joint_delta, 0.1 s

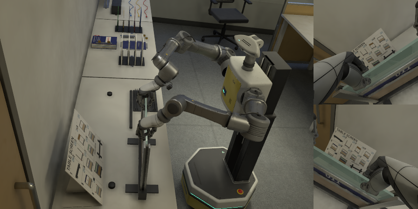R joints 117 15 -85 54 -94 76 -106, 672 203 324, 1 10 -99, 99 -11 0, 3, tips 17 40 134, 25 59 135, 7 59 135, -11 46 60. L joints 97 86 -85 99 91 -58 32, 697 426 325, 0 -2 -100, -99 10 -1, 3, tips 17 -41 134, 25 -60 135, 8 -60 135, -11 -46 60. Torso joints 606. Base. Camera 894 1442 1317, -17 -77 -61, -98 15 9

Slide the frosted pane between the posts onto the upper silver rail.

R499500500500500499500497t499501500i500499499m500500500r500499501 L499500500501499501501497t500498500i500500500m500500500r500500500 B500500500
